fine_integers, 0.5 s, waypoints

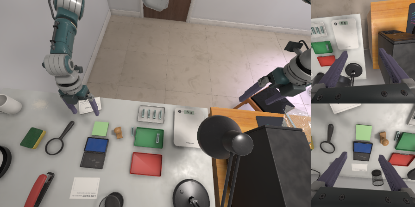R 412 -264 217, 25 1 -97, -2 100 0, 80. L 361 349 366, 0 0 -100, 0 100 0, 80. Camera 598 11 762, -43 1 -90, -9 99 5
41162,-26365,21677,-236,28911,98,8000,36094,34892,36635,0,31397,-8,8000

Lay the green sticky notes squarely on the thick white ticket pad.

42574,-26514,9829,-239,28652,32,8000,35723,35524,25221,-1,31416,-1,8000
